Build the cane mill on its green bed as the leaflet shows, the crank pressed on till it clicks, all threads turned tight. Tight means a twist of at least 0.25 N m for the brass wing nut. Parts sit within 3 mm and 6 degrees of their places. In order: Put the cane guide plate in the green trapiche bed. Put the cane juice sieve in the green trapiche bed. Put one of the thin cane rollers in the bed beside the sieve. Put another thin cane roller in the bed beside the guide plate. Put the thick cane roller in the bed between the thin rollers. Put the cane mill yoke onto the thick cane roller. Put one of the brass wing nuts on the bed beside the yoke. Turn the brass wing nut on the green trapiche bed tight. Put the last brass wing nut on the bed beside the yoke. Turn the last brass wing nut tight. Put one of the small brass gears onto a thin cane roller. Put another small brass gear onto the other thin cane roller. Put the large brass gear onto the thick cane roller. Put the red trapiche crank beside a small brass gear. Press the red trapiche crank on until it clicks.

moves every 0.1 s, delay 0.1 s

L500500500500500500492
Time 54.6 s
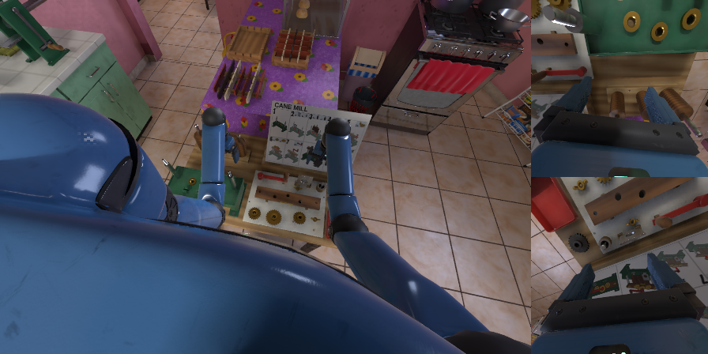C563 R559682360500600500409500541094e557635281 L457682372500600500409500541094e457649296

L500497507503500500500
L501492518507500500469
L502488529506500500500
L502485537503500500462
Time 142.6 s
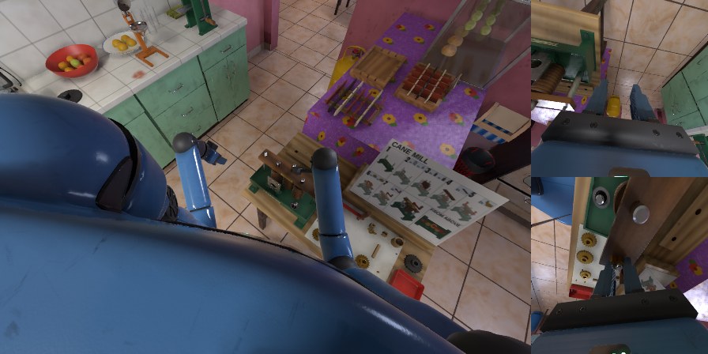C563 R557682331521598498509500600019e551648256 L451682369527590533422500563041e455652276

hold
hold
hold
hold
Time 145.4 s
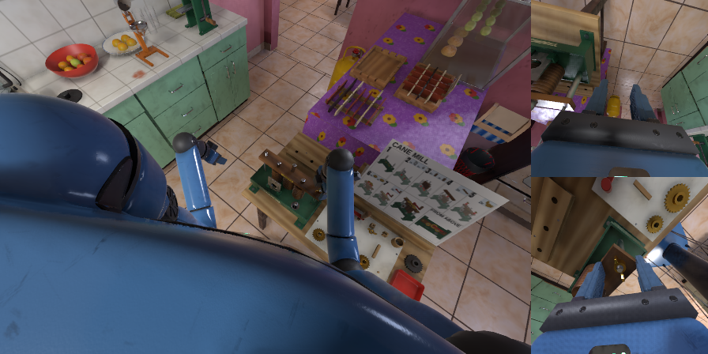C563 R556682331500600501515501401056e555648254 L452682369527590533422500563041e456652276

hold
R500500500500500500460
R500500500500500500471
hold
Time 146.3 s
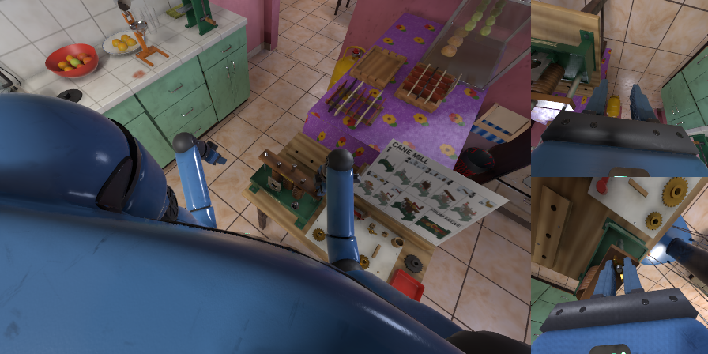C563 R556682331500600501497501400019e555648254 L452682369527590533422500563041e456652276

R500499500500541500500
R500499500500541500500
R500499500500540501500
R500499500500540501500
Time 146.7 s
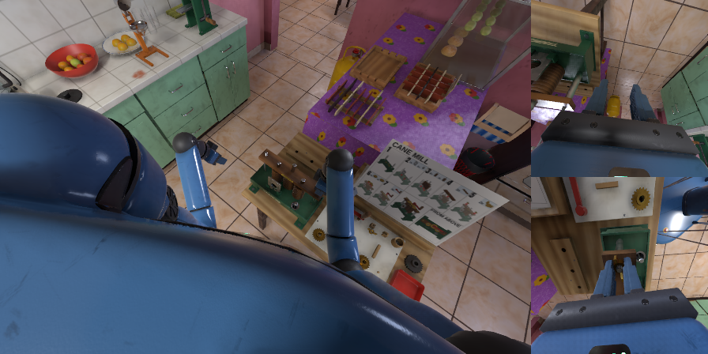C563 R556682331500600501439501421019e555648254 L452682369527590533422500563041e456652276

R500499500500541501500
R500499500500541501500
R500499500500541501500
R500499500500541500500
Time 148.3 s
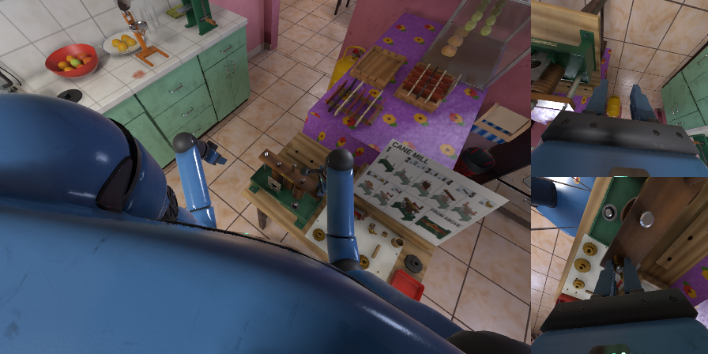C563 R556682331500600501503499600018e555648254 L451682369527590533422500563041e456652276

R499499500501541501500
R499499500500541501500
R499499500500541500500
R499499501500540500500
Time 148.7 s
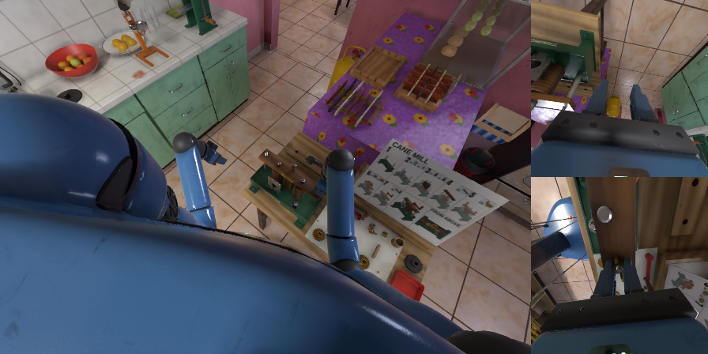C563 R556682331500600501568499574018e555648254 L451682369527590533422500563041e456652276

R499499501501538501500
R499499501501524500500
hold
R499499501500501500500
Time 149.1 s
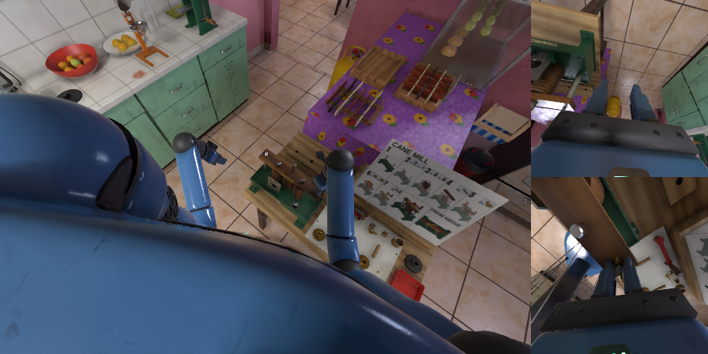C563 R556682331500600501589499545018e555648254 L451682369527590533422500563041e456652276

hold
R499498501500499500538
hold
R499497501
R499497501501500500500
hold
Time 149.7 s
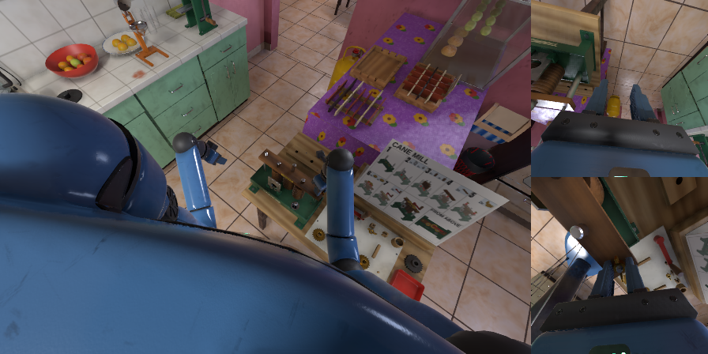C563 R556682331500600501589500545031e555648254 L452682369527590533422500563041e456652276

hold
hold
hold
hold
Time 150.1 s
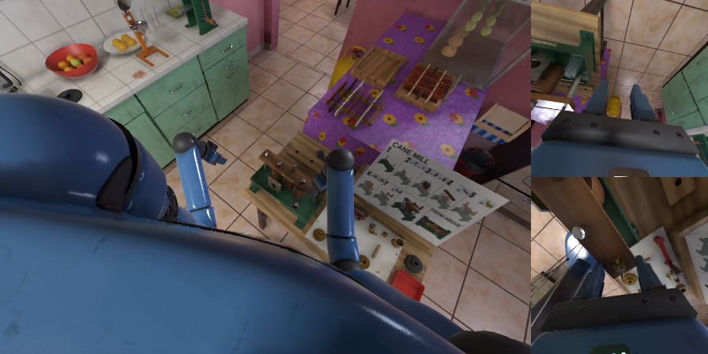C563 R556682331500600501589499545056e555648254 L452682369527590533422500563041e456652276

R500501500500478500500
R500501500500456499500
R500501499500449499500
R500500499500449500500
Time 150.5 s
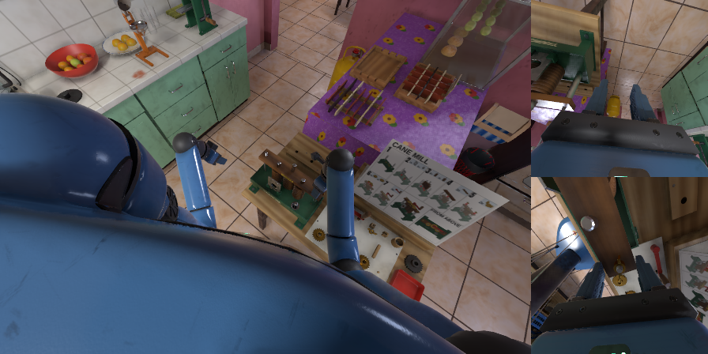C563 R556682331500600501563499578056e555648254 L452682369527590533422500563041e456652276

R500499500500449500500
R500499500500449499500
R500500500500449499500
R500500500500449499500
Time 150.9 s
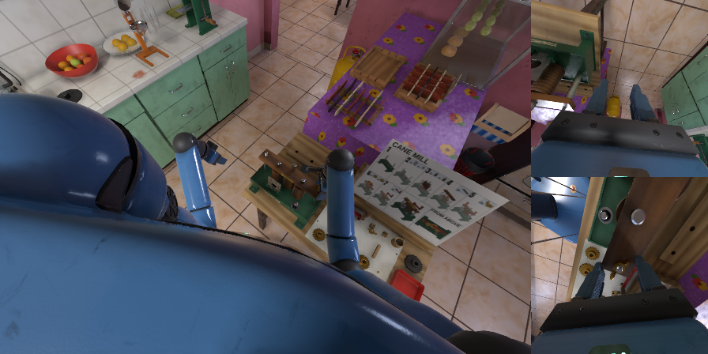C563 R556682331500600501499499600056e555648254 L452682369527590533422500563041e456652276

R500500500500449499500
R500500500500449499500
R500500500500449499500
R500500500500449500500
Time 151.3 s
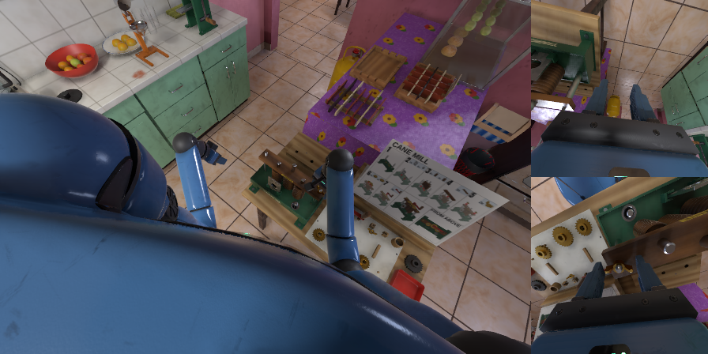C563 R556682331500600501422499563056e555648254 L452682369527590533422500563041e456652276

R500499499500449500500
R500499500500449499500
R500500500500449499500
R500500500500453499460
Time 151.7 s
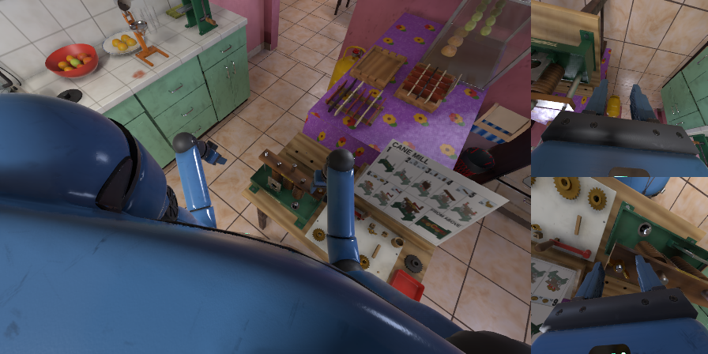C563 R556682331500600501401500489056e555648254 L452682369527590533422500563041e456652276

R500500500500471499460
R500500500500490500460
hold
R500499499500500500460
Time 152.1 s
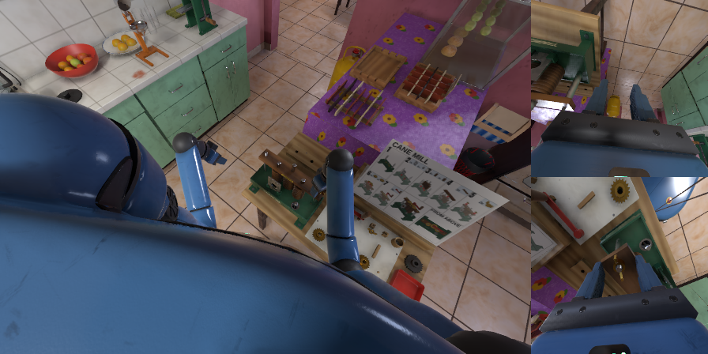C563 R556682331500600501411501455050e555648254 L452682369527590533422500563041e456652276

R500499499500500500465
R500500500
hold
hold
hold
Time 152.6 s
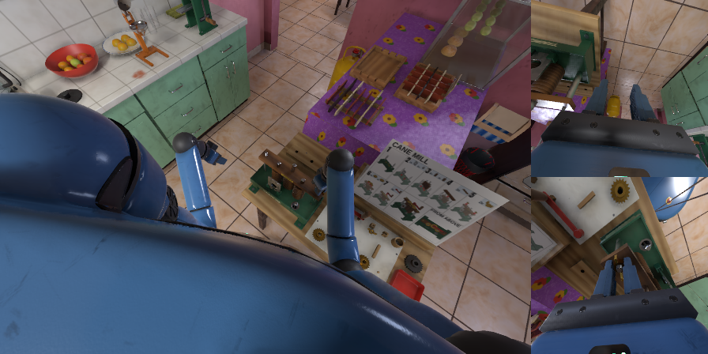C563 R556682331500600501411501455018e555648254 L452682369527590533422500563041e456652276

R500500500500518500500
R500500500500535500500
R500500500500541501500
R500500500500540501500
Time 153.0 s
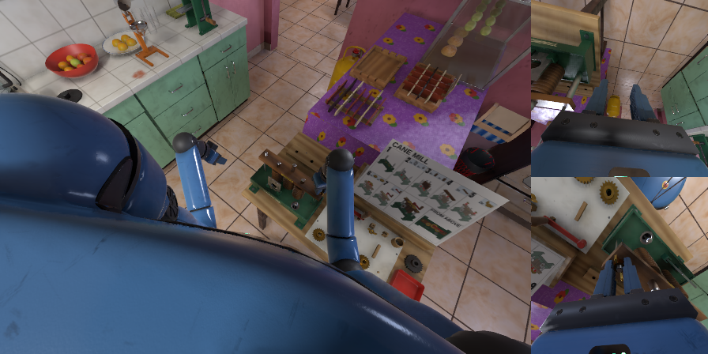C563 R556682331500600501401500487018e555648254 L452682369527590533422500563041e456652276

R500500500500530501500
R500500499500520500500
R499500499500515500500
R499500500500514500500
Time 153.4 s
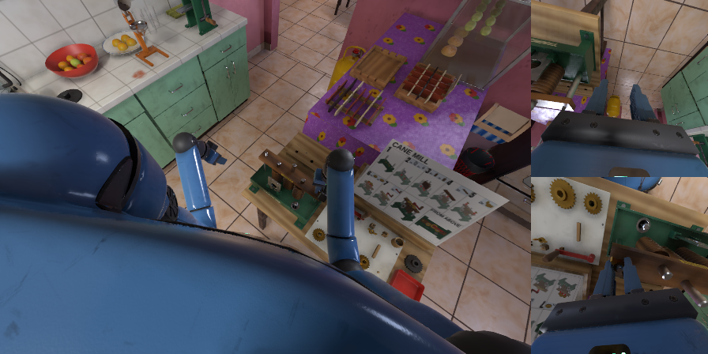C563 R556682331500600501404500527019e555648254 L452682369527590533422500563041e456652276

R499500500500514500500
R500500500500499500500
hold
hold
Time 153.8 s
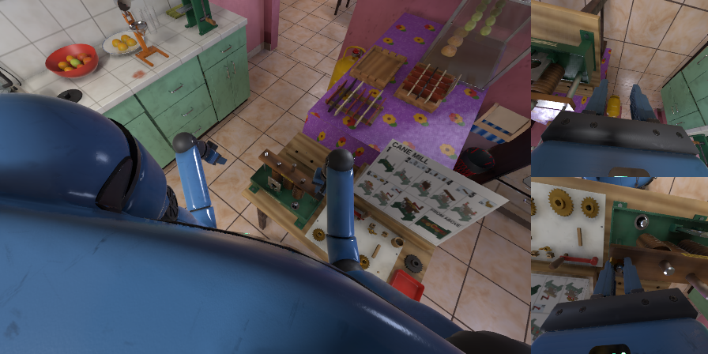C563 R556682331500600501406500534019e555648254 L452682369527590533422500563041e456652276

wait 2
R500499500500499500517
hold
R500498500
hold
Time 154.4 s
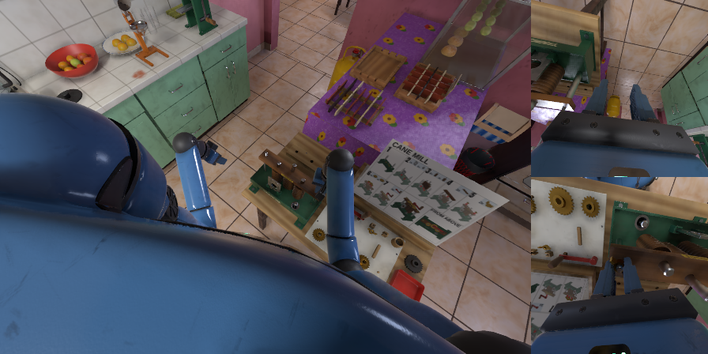C563 R556682331500600501406500534029e555648254 L452682369527590533422500563041e456652276

R500499499500499500500
R500500499
hold
hold
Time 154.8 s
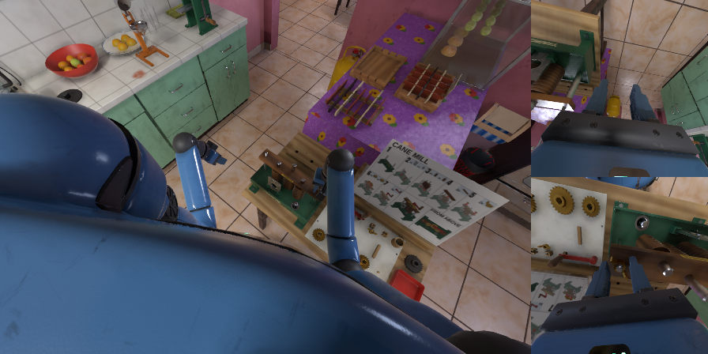C563 R556682331500600501405500533036e555648254 L452682369527590533422500563041e456652276

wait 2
R500489502507500500500
R501478503513500500500
R505471496515502500500
R511471487513504500504
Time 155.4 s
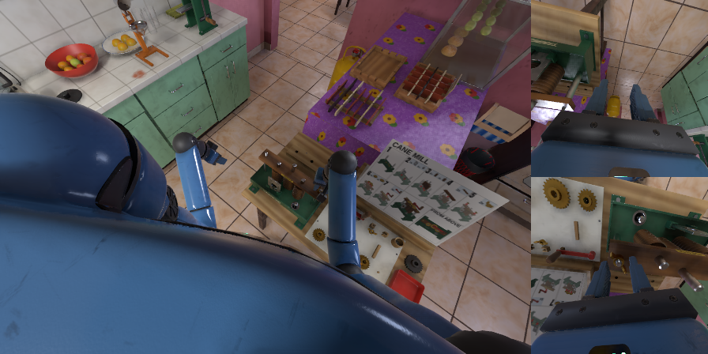C563 R556677331500599511405497533036e555649250 L452682369527590533422500563041e456652276

R522484476507505500500
R533501468501505500508
R539514466497505500500
R540521468494505500504
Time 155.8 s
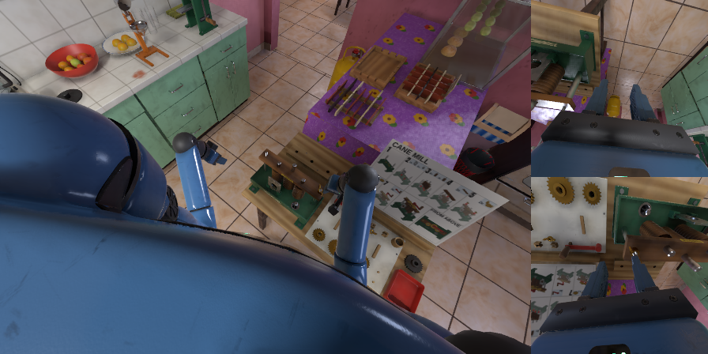C563 R565670322501597523408492538044e557651239 L452682369527590533422500563041e456652276

R540525472492506501500
R540528475491506501503
R540531479492505501500
R540532482494505501504
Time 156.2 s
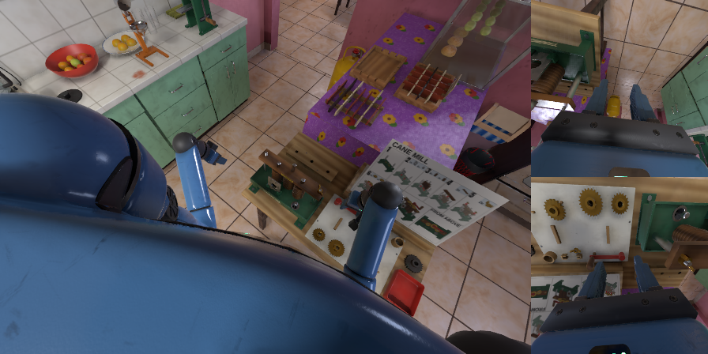C563 R583681309501599513412495546051e557652232 L452682369527590533422500563041e456652276

R541533486496506501500
R542534488497506500500
R541535491497505500500
R540536494498505500500
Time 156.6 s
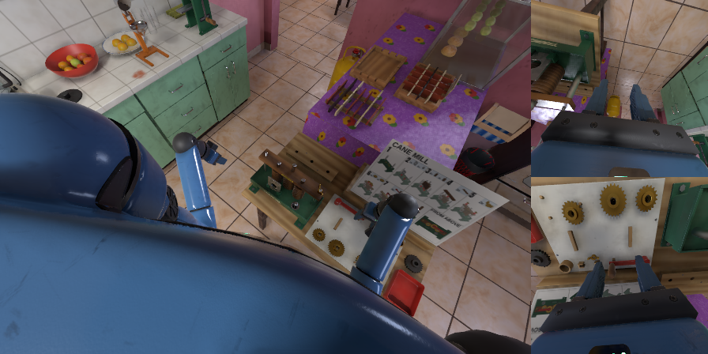C563 R601695302500600506416496554055e559652233 L452682369527590533422500563041e456652276

R539537497498506499500
R538538499498506499503
R535540502498505499500
R531542503498505499500
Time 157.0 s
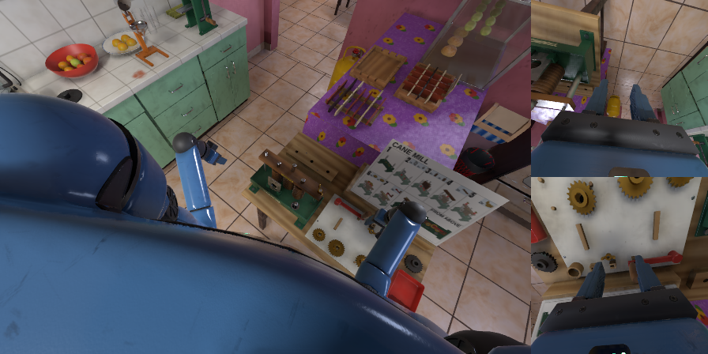C563 R618712301500600503421498561055e565651239 L452682369527590533422500563041e456652276

R522539502498505500500
R514533501498504500500
R506520501499502499500
hold
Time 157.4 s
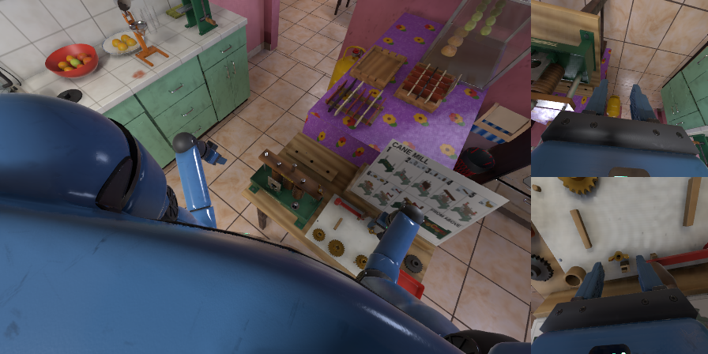C563 R628729301499600500425499566058e574648247 L451682369527590533422500563041e456652276

hold
hold
hold
hold
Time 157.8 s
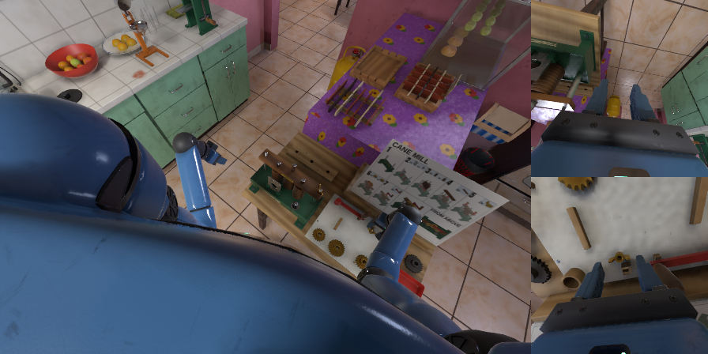C563 R628730302500600500425500567058e575648248 L452682369527590533422500563041e456652276

hold
hold
R501500500
hold
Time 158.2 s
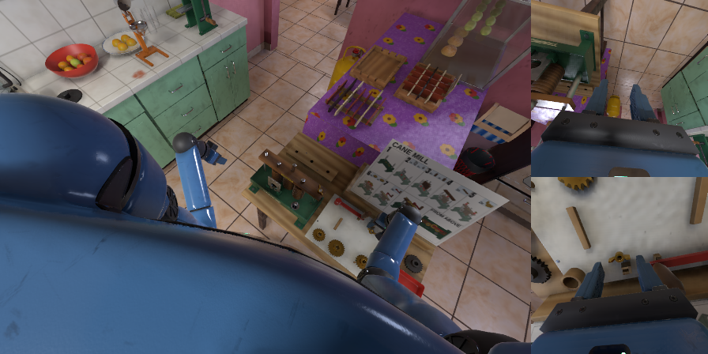C563 R628730302500600500425500567058e574648247 L452682369527590533422500563041e456652276

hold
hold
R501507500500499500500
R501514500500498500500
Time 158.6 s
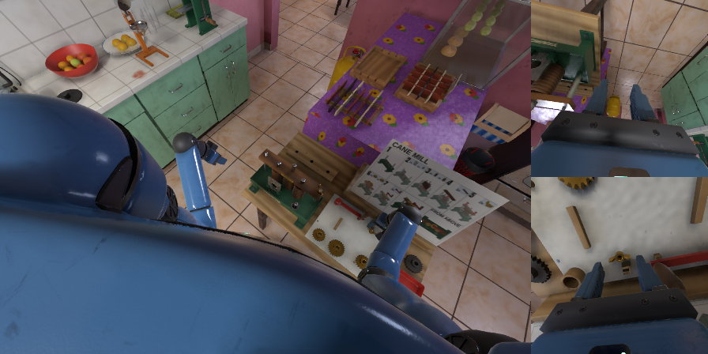C563 R629732302500600500425500566058e575647248 L452682369527590533422500563041e456652276

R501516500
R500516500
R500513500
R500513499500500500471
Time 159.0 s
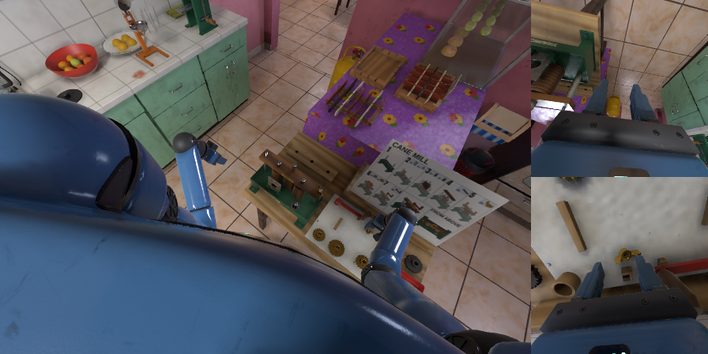C563 R629738302500600500424500565058e578646250 L452682369527590533422500563041e456652276

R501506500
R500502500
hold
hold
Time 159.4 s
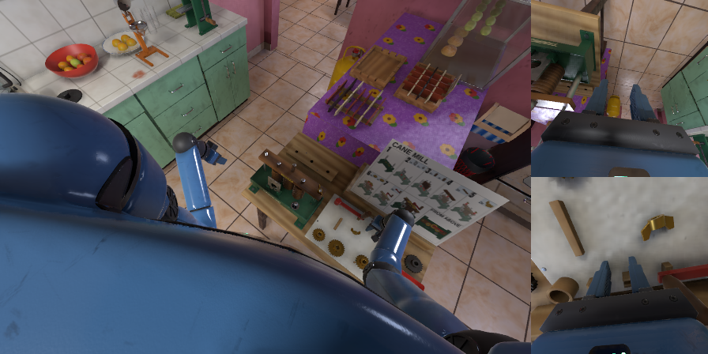C563 R629740302500600500424500565029e578646251 L451682369527590533422500563041e456652276

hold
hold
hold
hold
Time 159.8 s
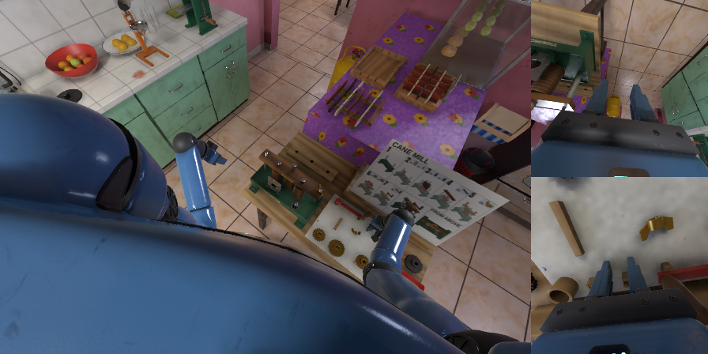C563 R629740302500600500424500565029e578646251 L452682369527590533422500563041e456652276

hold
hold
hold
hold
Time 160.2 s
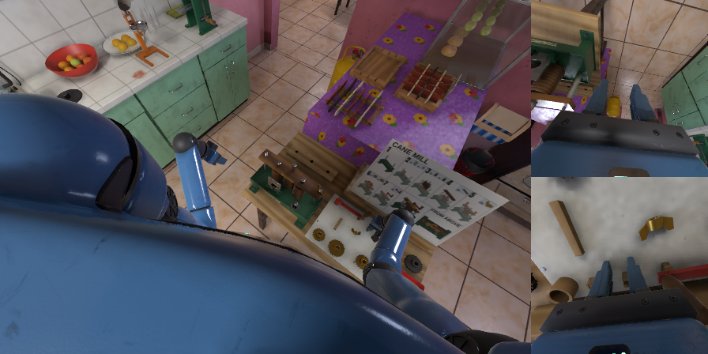C563 R629740302500600500424500565029e579646251 L452682369527590533422500563041e456652276

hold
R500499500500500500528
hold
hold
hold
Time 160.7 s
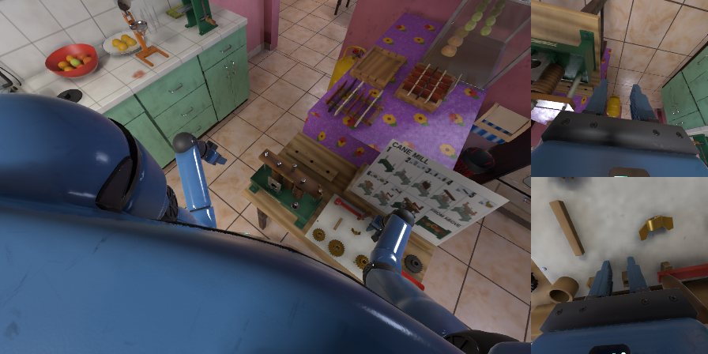C563 R629740302500600500424500565029e578646251 L452682369527590533422500563041e456652276

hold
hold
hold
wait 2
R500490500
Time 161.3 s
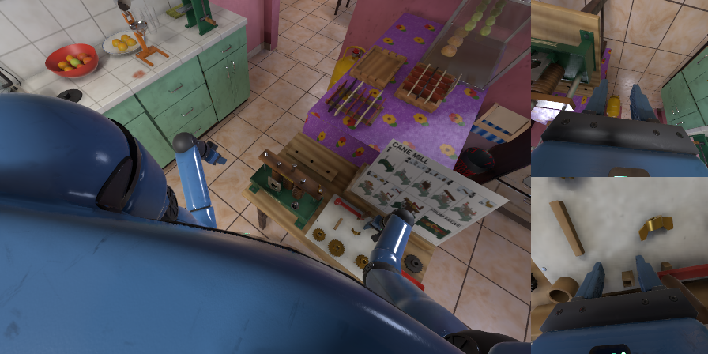C563 R629740302500600500424500565057e578646251 L452682369527590533422500563041e456652276

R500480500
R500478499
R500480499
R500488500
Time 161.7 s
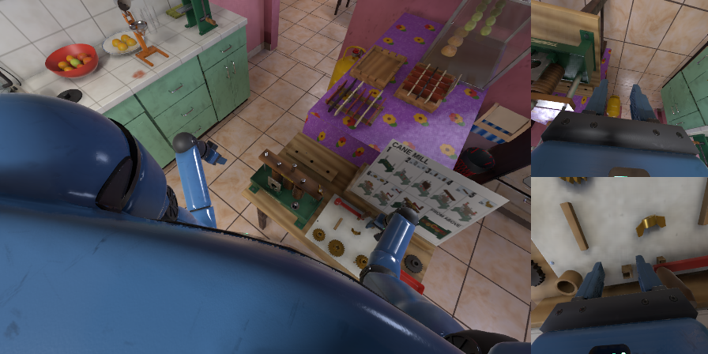C563 R629733302500600500424500565057e576647249 L452682369527590533422500563041e456652276

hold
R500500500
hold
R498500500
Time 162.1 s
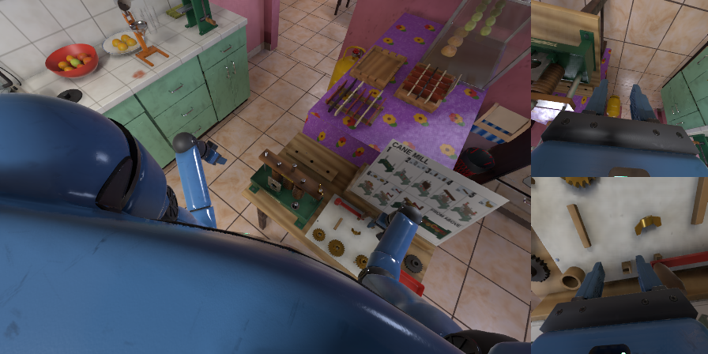C563 R629730302500600500424500565057e575647248 L452682369527590533422500563041e456652276

R489501500498497501500
R478503500495493503500
R470504500493490505500
R467505499493489505500
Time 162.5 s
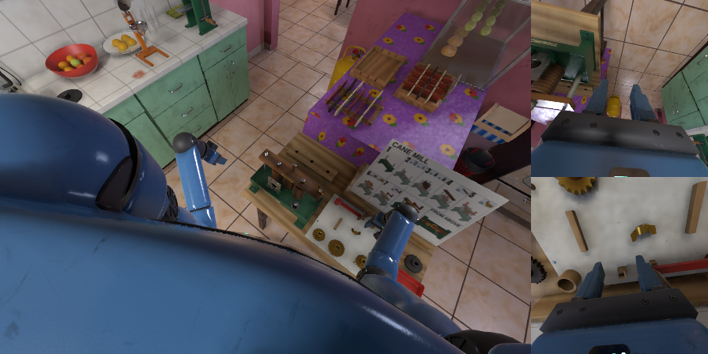C563 R622731302497600495420501560057e573648249 L452682369527590533422500563041e456652276

R469505499494490505500
R475505500494491504500
R486510500
R496514500
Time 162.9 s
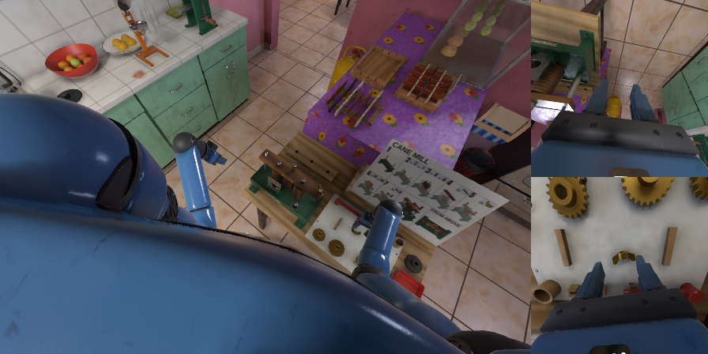C563 R611733302493599485412501548057e571648250 L452682369527590533422500563041e456652276

R500513500500500501500
R500510500
R500507500
R500503500
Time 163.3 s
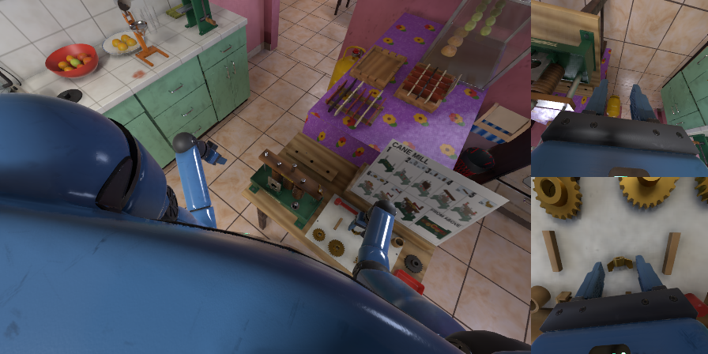C563 R610739302492598484412500547057e572647252 L452682369527590533422500563041e456652276

hold
hold
R500500500500500500497
R500500500500500500496
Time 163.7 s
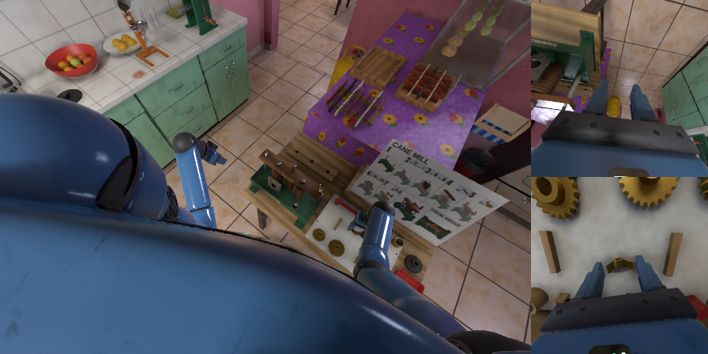C563 R610740302492598485412500547057e573647253 L452682369527590533422500563041e456652276

hold
R500500500500500500497
hold
R500499500500500500497
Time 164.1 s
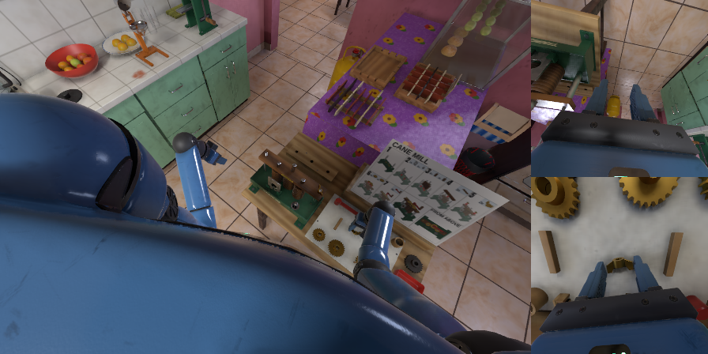C563 R610740302492598484412500547050e573647253 L452682369527590533422500563041e456652276

hold
R500500500500500500497
hold
R500500500500500500497
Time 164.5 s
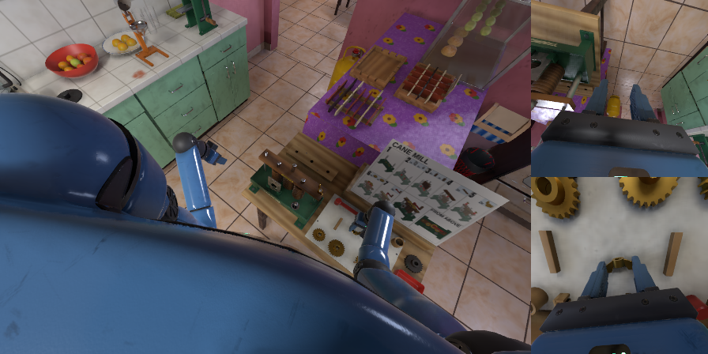C563 R610740302492598484412500547044e573647253 L452682369527590533422500563041e456652276

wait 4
R500490499
R499479501501500500500
R497470508506498499500
R493464516510497499500
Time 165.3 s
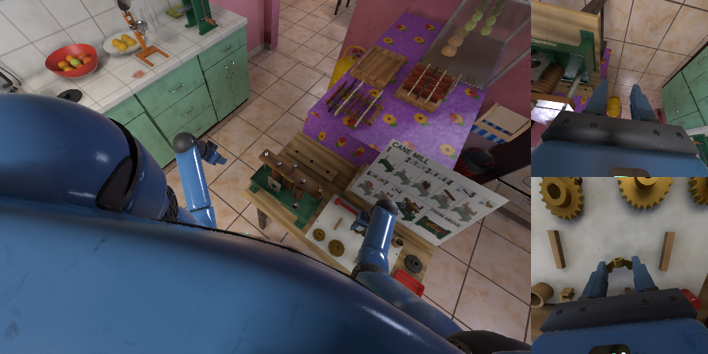C563 R609734302492599486412499547044e571648250 L451682369527590533422500563041e456652276

R488461526513496499500
R483461534514496499500
R479463538515496499500
R476466540515496499500
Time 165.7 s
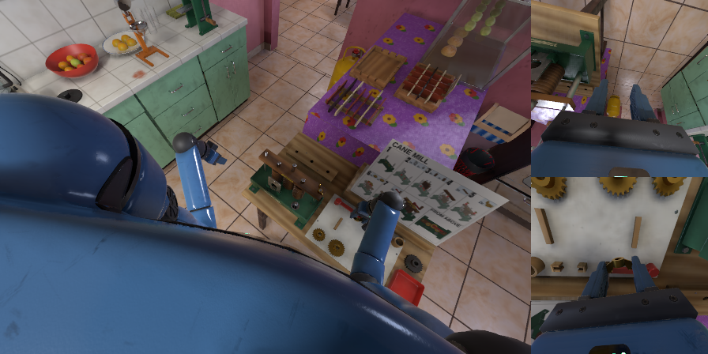C563 R602715317495599509409492540044e565650244 L452682369527590533422500563041e456652276

R474467540515496498500
R472468539515496498500
R469469537515496498500
R468469537516496498500
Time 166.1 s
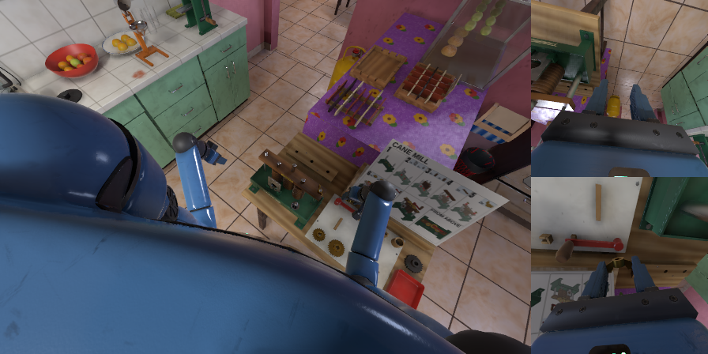C563 R590701334497595530406487532044e561651243 L452682369527590533422500563041e456652276

R467470536516496498500
R465471534515496497500
R463471533515497497500
R461472532515497497500
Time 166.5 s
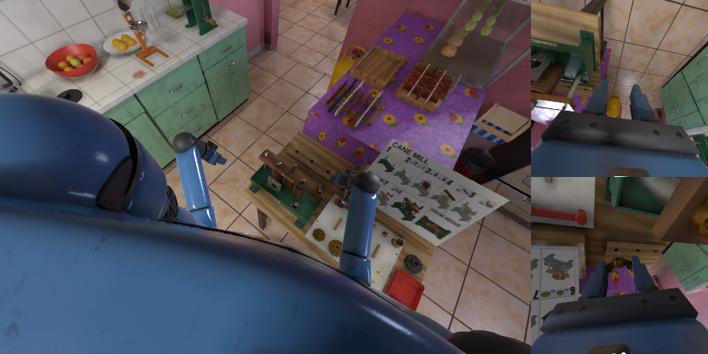C563 R576689348499587549404485524044e559651242 L452682369527590533422500563041e456652276

R460473529515497497500
R459473527516497496500
R457474526515497496500
R455475524515497496500
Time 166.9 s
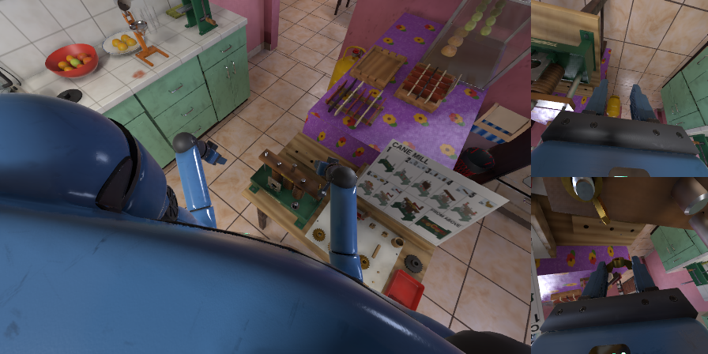C563 R558677361501574568402486516044e556651243 L452682369527590533422500563041e456652276

R454477522515497496500
R452479520515498496500
R451480518516498496500
R450483515515498496500
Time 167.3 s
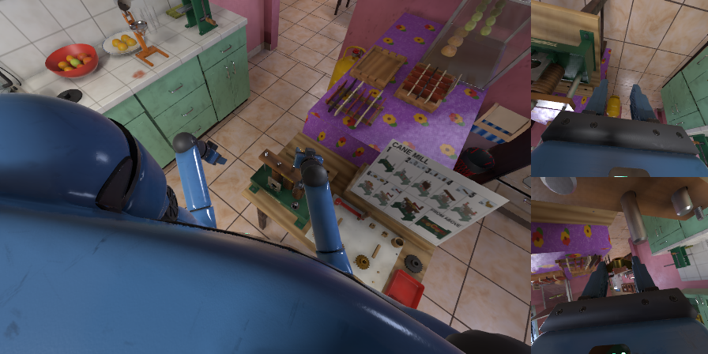C563 R535666372503554584401490509044e551650246 L452682369527590533422500563041e456652276

R449487512515498495500
R448492510515499495500
R449503506515499495500
R453512503515499495500
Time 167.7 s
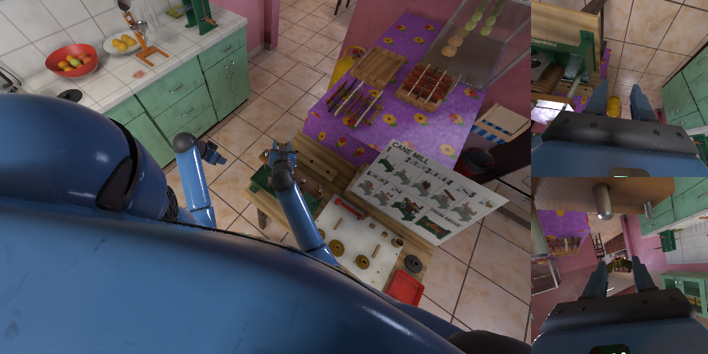C563 R514663376505536593400495507044e546649248 L452682369527590533422500563041e456652276

R467522500513499496500
R482526499510499497500
R494519499506500498500
R499506500502500500500
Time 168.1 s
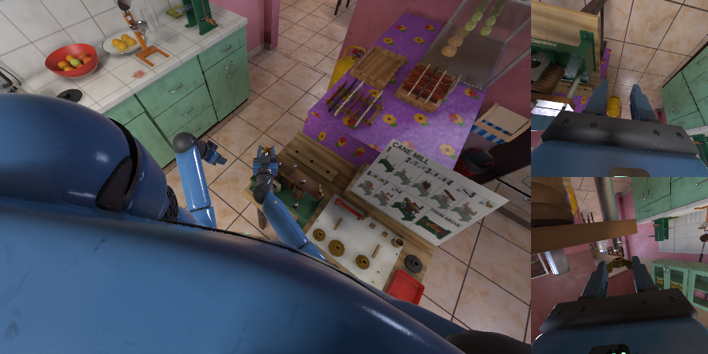C563 R502673376505519598400501505044e541648251 L452682369527590533422500563041e456652276

hold
hold
hold
hold
R501500500
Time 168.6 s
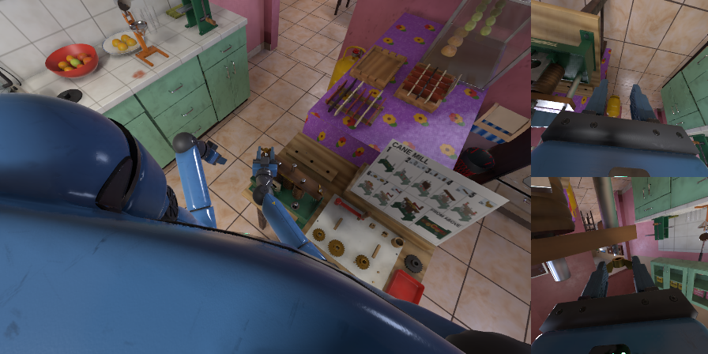C563 R502673376505518598400500505044e540647252 L452682369527590533422500563041e456652276

R501502500
R501504500
R500504500
R500504499
